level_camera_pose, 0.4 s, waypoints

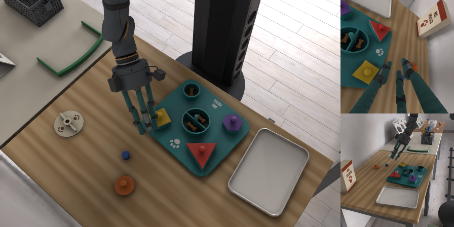R -82 892 427, 23 74 -64, 24 -68 -70, 35. Camera 996, -2 88 47, 100 2 0
R479723357523574436524432430035

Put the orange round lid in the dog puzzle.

R476723352494574433492432427035
